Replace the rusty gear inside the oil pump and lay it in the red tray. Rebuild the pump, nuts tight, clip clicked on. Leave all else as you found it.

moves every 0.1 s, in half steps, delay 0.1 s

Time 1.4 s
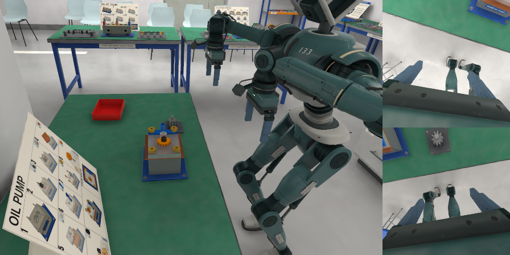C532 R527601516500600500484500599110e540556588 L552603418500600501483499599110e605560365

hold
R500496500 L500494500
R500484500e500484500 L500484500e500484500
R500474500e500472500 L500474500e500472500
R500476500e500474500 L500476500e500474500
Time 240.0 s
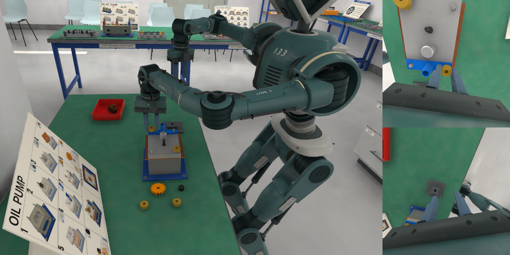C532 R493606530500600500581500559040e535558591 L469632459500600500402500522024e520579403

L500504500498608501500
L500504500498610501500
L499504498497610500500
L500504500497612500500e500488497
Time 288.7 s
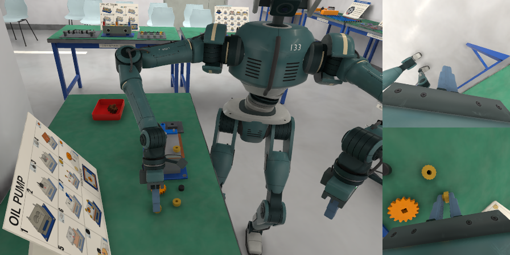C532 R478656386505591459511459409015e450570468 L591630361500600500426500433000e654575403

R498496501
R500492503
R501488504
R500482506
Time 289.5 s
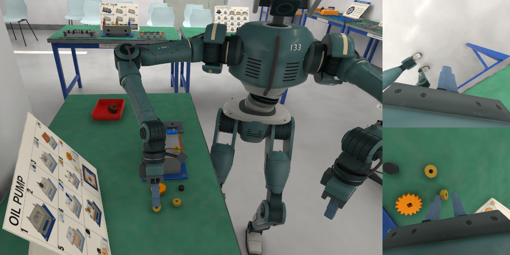C532 R478650388505591460511459409027e448567472 L591630361500600500426500433000e654575403

R499428511510496502500
R500416506518492503500e503462497
R499416498527490504500
R500414494532488507500
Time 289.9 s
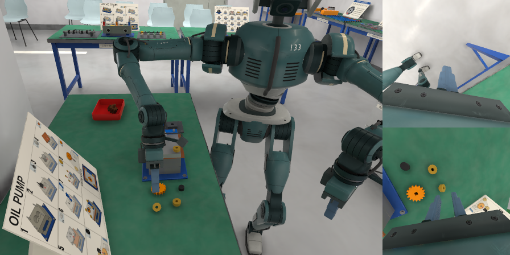C532 R477635390505595469515468406027e448560472 L591631361500600500426500433000e654575403

R500414494533486508500
R500418494531486508500
R500428494526488506500
R500448497521492506500
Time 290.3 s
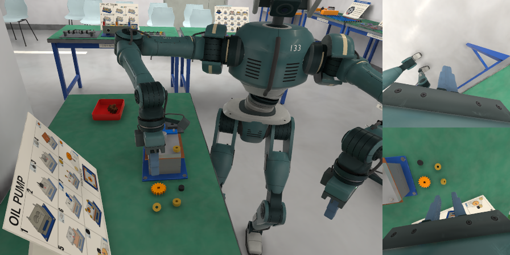C532 R478615389502600494527494404027e453553463 L591630361500600500426500433000e654575403

R499468498514496504500
R499484498
hold
hold
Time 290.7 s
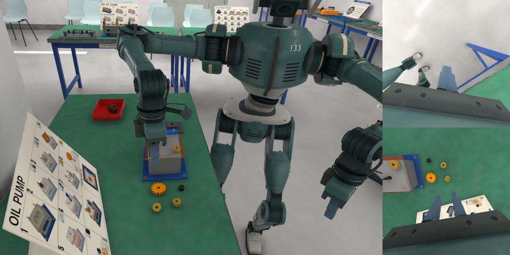C532 R478610389500600500529500404027e455551460 L591630361500600500426500433000e654575403

hold
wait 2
B500501496
B500502488
B501504479
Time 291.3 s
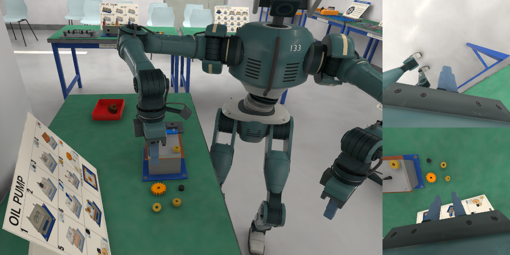C532 R476610390500600500527500404027e455551462 L590631360500600500425500434000e653575402

B501506472
B501508464
B501509457
B502511449
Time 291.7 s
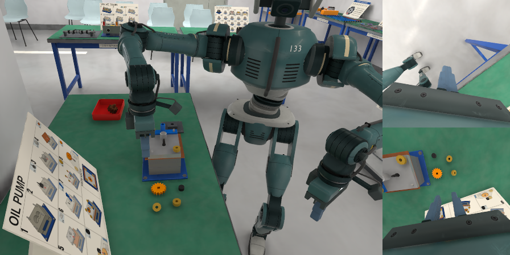C532 R468610401500600500517500401027e455551474 L578630359500600500419500442000e645575393

B502512443
B502513437
B502514432
B503515427
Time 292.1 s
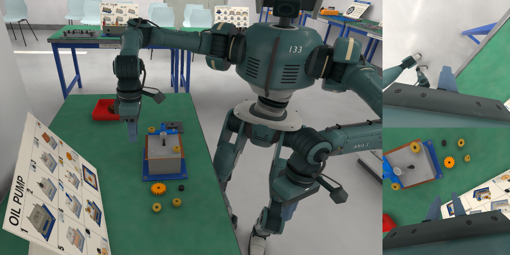C532 R456610424500600500496500400027e457551495 L554630360500600500408500461000e629575381

B503516424
B503516421
B503516419
B503517418
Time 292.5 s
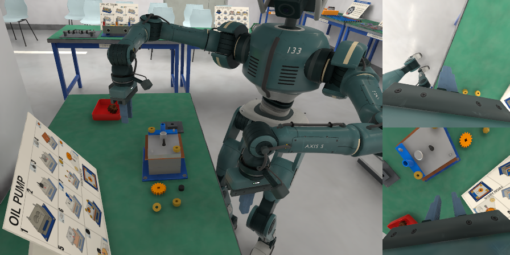C532 R448610449500600500475500403027e466551522 L531630366500600500402500481000e606575370

B503517417
B503517418
B503517420
B503516422
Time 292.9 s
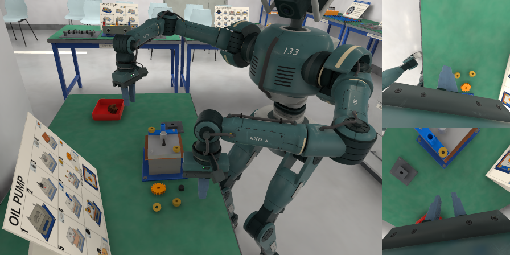C532 R447610480500600500452500412027e482551546 L506630379500600500400500506000e580575364

B503515425
B502514429
B502514433
B502513438
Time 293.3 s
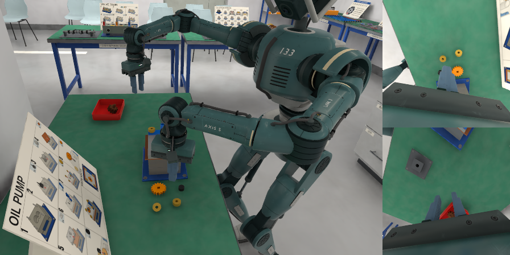C532 R451610507500600500434500425027e500551564 L487630396500600500404500528000e556575365

B502512445
B502510451
B501509458
B501507466
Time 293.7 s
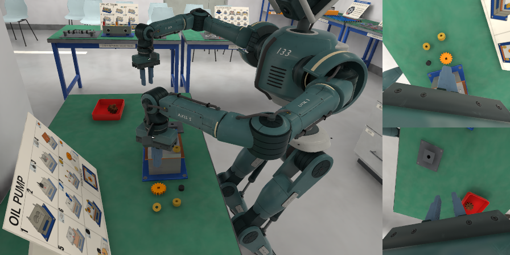C532 R458610525500600500423500436027e515551573 L477631409500600500409500542000e540575368

B501505473
B501504481
B500502490
hold
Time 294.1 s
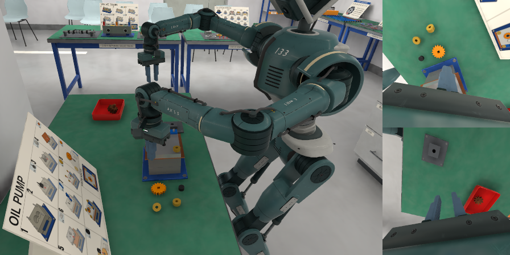C532 R462610532500600500419500441027e521551576 L473631415500600500412500547000e534575370

hold
R500500500
hold
hold
L502488499502498499540
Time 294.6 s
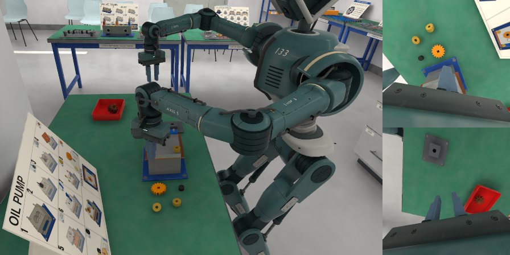C532 R462610532500600500419500441027e521551576 L473630415500600500412500547000e534575370

L502478493506496498500
L508482475518484493500
L516496454531472487500
L522516436547460484500
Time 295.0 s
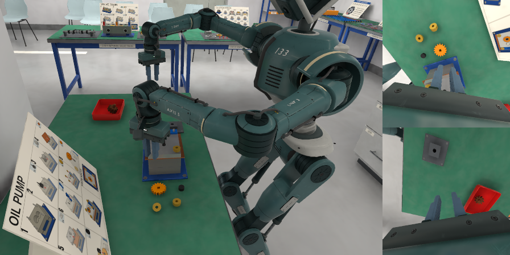C532 R462610532500600500419500441027e521551576 L475627410505599513407500536026e538576365

L521530426558452485500
L521536419562448489500
L518538419563450496500
L514544425557454502500
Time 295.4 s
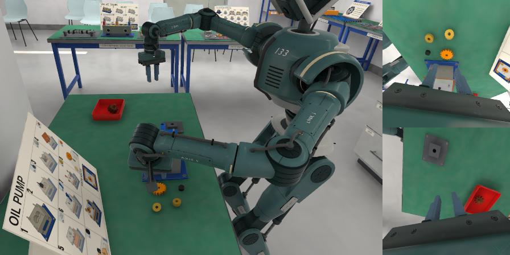C532 R462610532500600500419500441027e521551576 L479635393500583556400500500040e554585353

L509552434548460504500
L506562461529476504500
L503568485511490504500e506526508
L500554500501498502500
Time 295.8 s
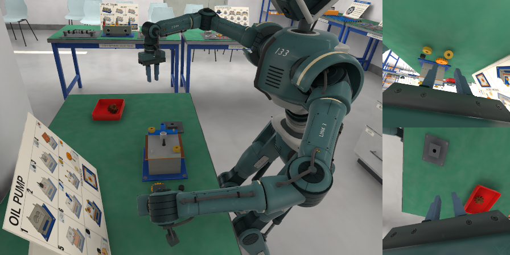C532 R462610532500600500419500441027e521551576 L481647384485567573402500480040e562593351

L500538500
L500520500
hold
hold
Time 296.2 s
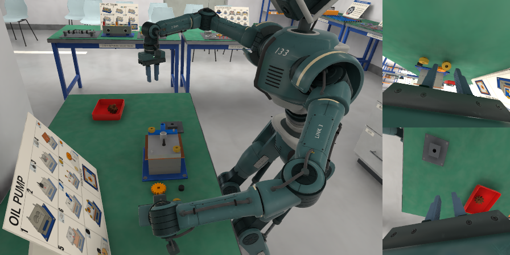C532 R462610532500600500419500441027e521551576 L481653384485567573402500480040e561595353

L498502504500504500500
L495508510500506500500
L494514518499508498500
L495516522499508498500
L496516520
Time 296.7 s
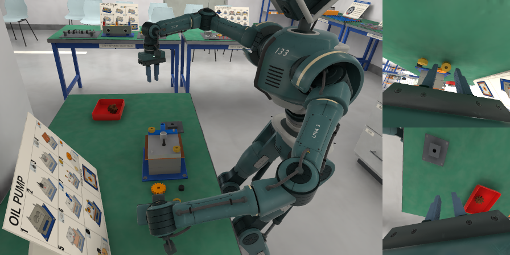C532 R462610532500600500419500441027e521551576 L480655387489567573401500485040e557596356

L497514515
L499510508
hold
L500500500
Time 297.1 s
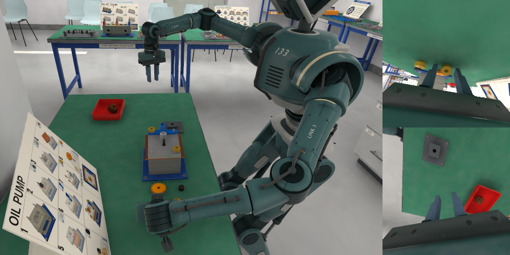C532 R462610532500600500419500441027e521551576 L479657389489567573401500486040e557598357

hold
L500500500500500500460
hold
hold
hold
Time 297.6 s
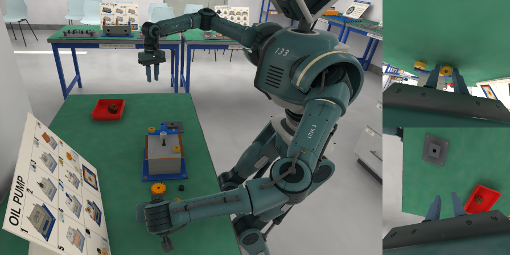C532 R462610532500600500419500441027e521551576 L479657389489567573401500485025e557598357

hold
hold
L500498500
L500488500
L500474503
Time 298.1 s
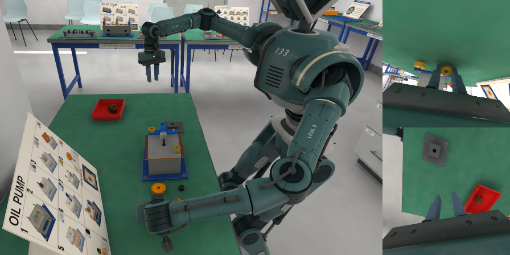C532 R462610532500600500419500441027e521551576 L479656389489567573401500485024e557597356

L497456518490500498500
L493442538479502497500
L489440554468502496500
L488446569461502494500
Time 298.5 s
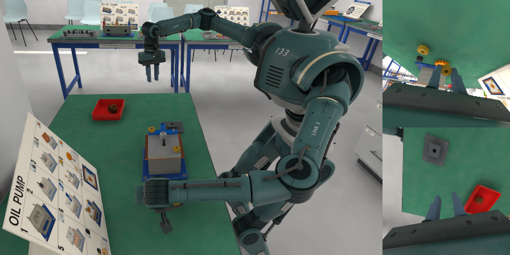C532 R462610532500600500419500441027e521551576 L478645396492578563401500486024e557591353

L487450574458502494500
L486450575458502494500e440452528
L486448575455502494500
L486448573455502494500
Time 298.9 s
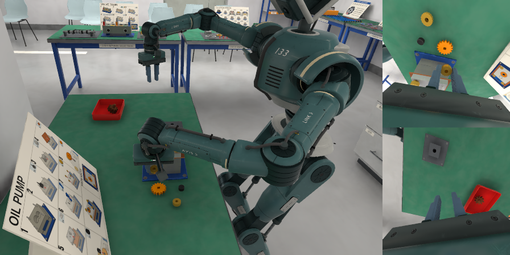C532 R462610532500600500419500441027e521551576 L475634413496594534401500488024e544581359

L486454570458502494500
L488462566459502495500
L490484550468502496500
L493506535479502497500
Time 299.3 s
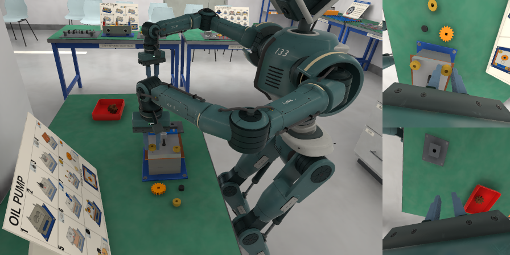C532 R462610532500600500419500441027e521551576 L473627426500600505401500490024e530573375

L497522518489500499500
L498524507
L500516500
hold
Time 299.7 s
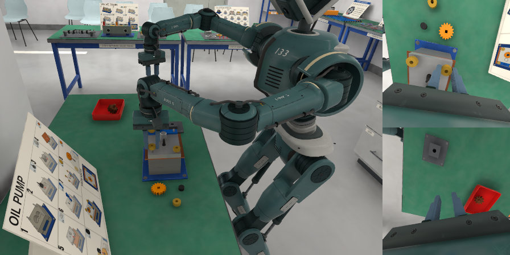C532 R462610532500600500419500441027e521551576 L472631429500600500401500490024e529575379

L500500500
hold
L500502500
L500506500
L500510500
L500514500
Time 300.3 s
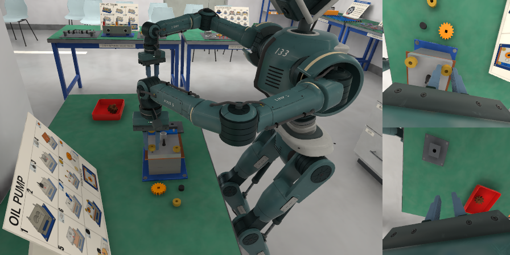C532 R462610532500600500419500441027e521551576 L472632429500600500401500490024e529575379

L500516500
L500518500
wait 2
L500512500
L500506500
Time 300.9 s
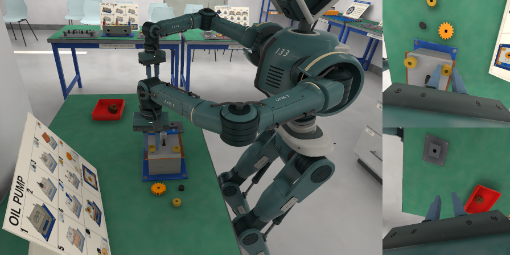C532 R462610532500600500419500441027e521551576 L472632429499600500401499490024e529575379

L500498500
L500494500
L500492500
hold
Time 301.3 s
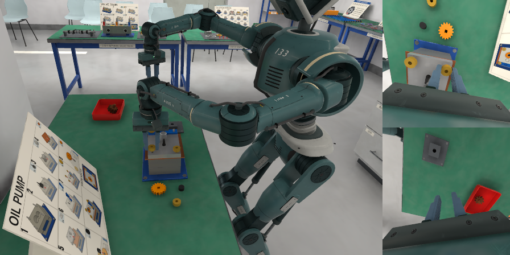C532 R462610532500600500419500441027e521551576 L472631429500600500401500490024e529575379

hold
hold
L498502501
L498504501
L501512502e498498501
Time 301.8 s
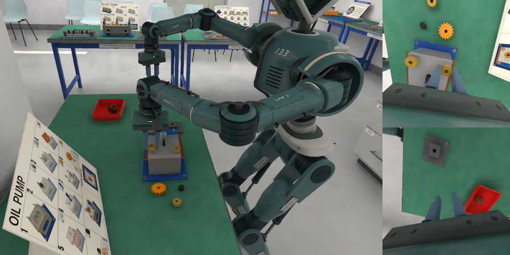C532 R462610532500600500419500441027e521551576 L472631429500600500401500490024e528575379

L501516502
L499512498
hold
hold
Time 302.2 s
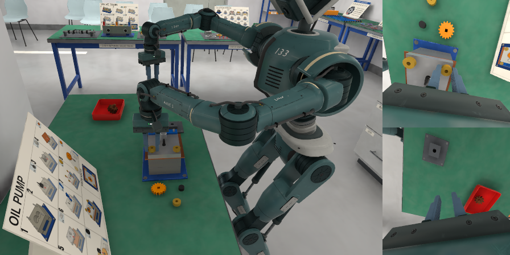C532 R462610532500600500419500441027e521551576 L472633429500600500401500490024e528575379

hold
L500502497500508500500
L500502497500546500500
L499504498498588501500
L499504498498608501500
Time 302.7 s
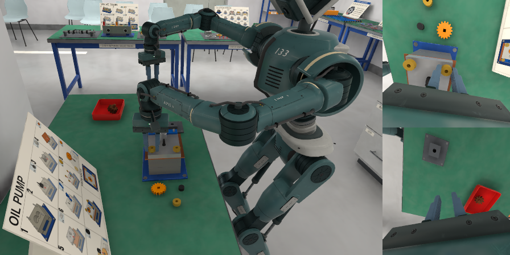C532 R462610532500600500419500441027e521551576 L472633429500600500401500513024e528575379

L499504498498612501500e497494503
L499504498498612501500
L499502498498612501500
L499502498498612501500e499490498
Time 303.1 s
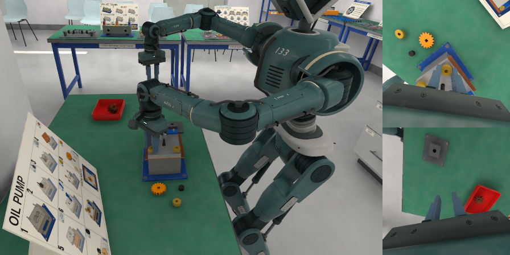C532 R462610532500600500419500441027e521550576 L472633429500600500443500582024e528574379

L499502498498612501500
L497504500498610501500
L497504500498612501500
L497504500498612501500
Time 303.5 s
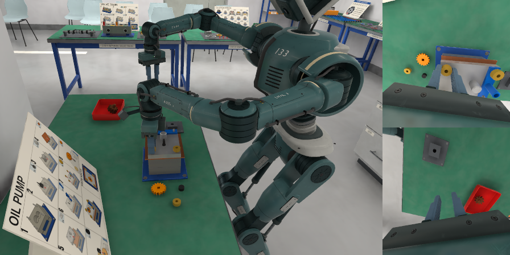C532 R462610532500600500419500441027e521551576 L472633429500600500532500595024e528573379

L497504500498610501500e498492501
L498504501498610501500
L498504501498612501500
L498504501498612501500
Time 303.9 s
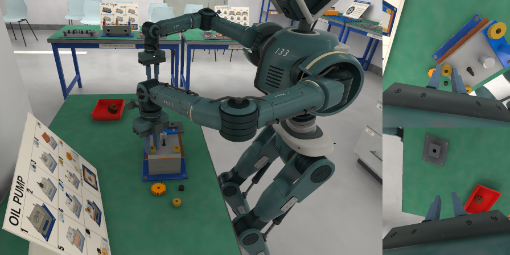C532 R462610532500600500419500441027e521551576 L472633429501600500587499549024e528572379

L498504501498610501500e500494500
L498502501498610501500
L498502501500612503500
L500502503500612503500
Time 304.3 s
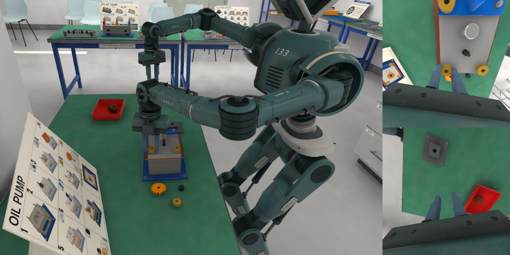C532 R462610532500600500419500441027e521551576 L472633429501600500595499469024e528572379

L500502503498612501500e502494499
L500502503500612500500
L501502502500612500500
L501502502500610500500
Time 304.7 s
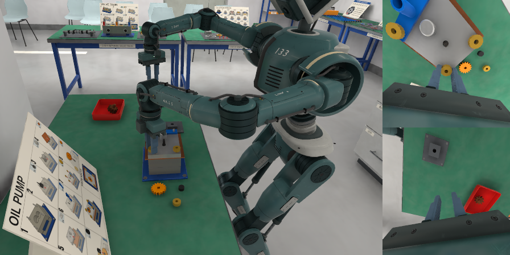C532 R462610532500600500419500441027e521551576 L472633429500600500540500409024e528571379

L501502502500604500500e498496501
L501502502500566500500
L500502500500522500500
L500502500500504500500
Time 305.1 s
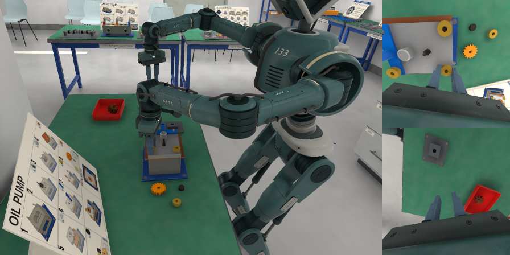C532 R462610532500600500419500441027e521551576 L472633429500600500482500402024e528571379

hold
L500504500500500500510
hold
hold
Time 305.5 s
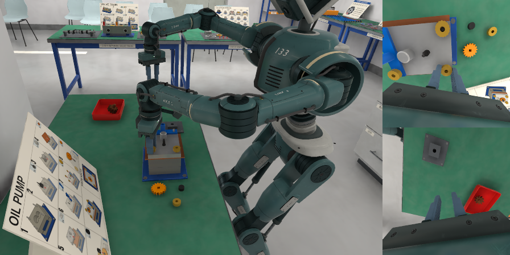C532 R462610532500600500419500441027e521551576 L472634429500600500481500402029e528571379

L500498500
L500498500500492500500
L500498500500452500500
L500500500500412500500
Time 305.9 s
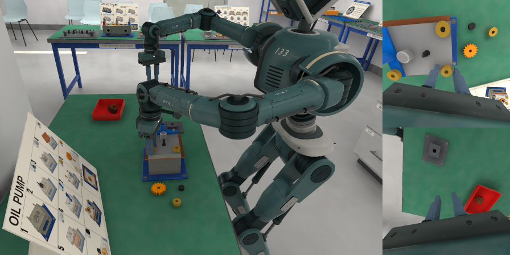C532 R462610532500600500419500441027e521551576 L472634429500600500487500401034e528571379

L500500500500392500500e500498500
L500500500500390500500
L500500500501388502500
L500500500502390499500
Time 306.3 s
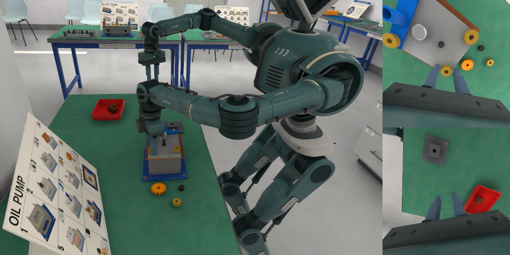C532 R462610532500600500419500441027e521551576 L472634429500600500562500421034e528572379

L500500500502388499500e500498500
L500500500500388500500
L500500500500388500500
L500500500500388500500
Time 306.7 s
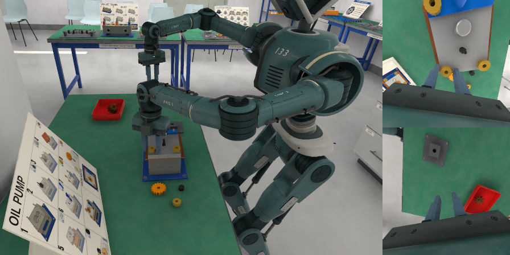C532 R462610532500600500419500441027e521551576 L472634429500600500600500504034e528572379

L500500500500388500500e500500500
L500500500502390499500
L500500500502390499500
L500500500502390499500e500502500
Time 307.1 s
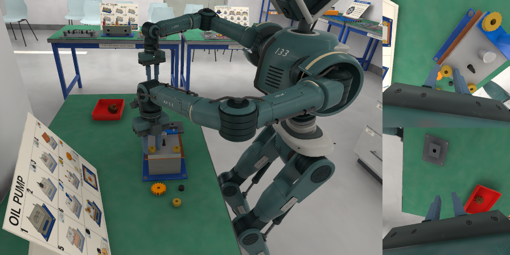C532 R462610532500600500419500441027e521551576 L472634429500600500565500576034e528573379

L500500500500388500500
L500500500500388500500
L501500502502388499500
L500500500502388499500e502500499
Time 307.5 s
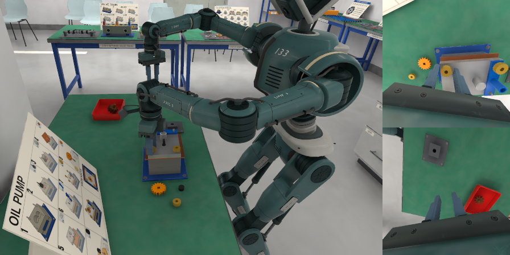C532 R462610532500600500419500441027e521551576 L472634429500600500487500599034e528574379

L499500498500388500500
L500500500500390500500
L500500500500390500500
L500500500500388500500e502502499
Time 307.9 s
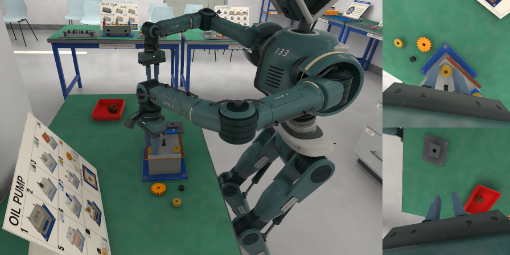C532 R462610532500600500419500441027e521551576 L472634429500600500418500557034e528575379

L500500500500388500500
L500500500500398500500
L500500500501436502500
L500500500501476502500
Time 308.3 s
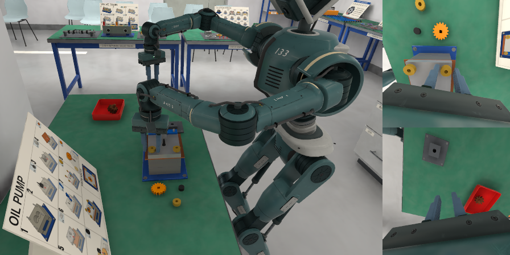C532 R462610532500600500419500441027e521551576 L472634429500600500400500491034e528576379

hold
hold
L500500500500500500466
hold
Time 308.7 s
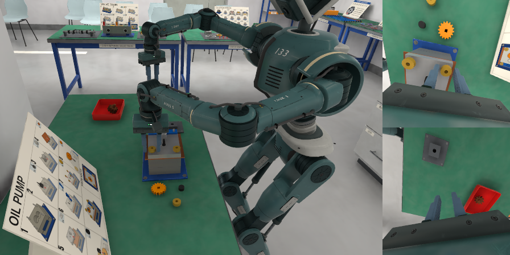C532 R462610532500600500419500441027e521551576 L472634429500600500401500490028e529576379

hold
hold
L500500500500508500500
L500500500500546500500e497494503
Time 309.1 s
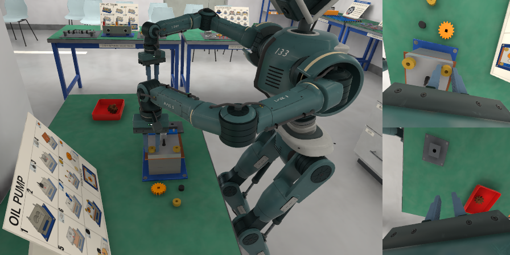C532 R462610532500600500419500441027e521551576 L472634429500600500400500490025e529576379

L500500500500588500500
L500500500500608500500
L500500500498610501500e497490500
L500500500498612501500
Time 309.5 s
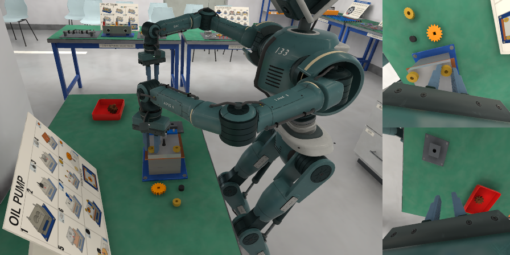C532 R462610532500600500419500441027e521551576 L472634429500600501415500552024e528574379

L500500500498610501500
L500500500498612501500
L500500500498612501500e497494503
L500500500498610501500
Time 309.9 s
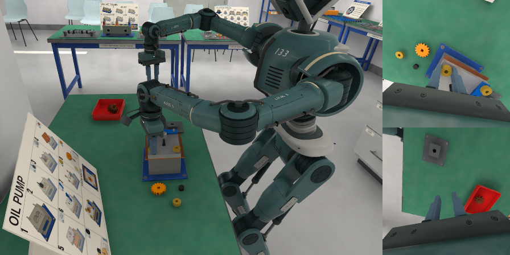C532 R462610532500600500419500441027e521551576 L472634429500600500481500598024e528574379

L500500500498610501500
L500500500497612500500e498490501
L500500500497612500500
L498500501498612501500
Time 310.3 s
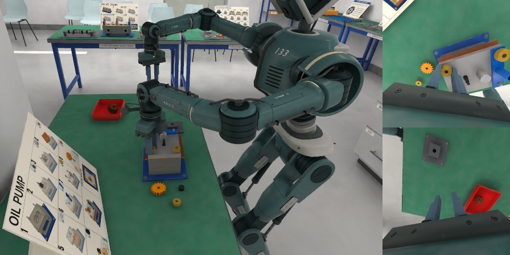C532 R462610532500600500419500441027e521551576 L472634429500600500559499580024e528572379

L498500501498612501500
L500500500498612501500e500494500
L500500500500610503500
L500500500500610503500
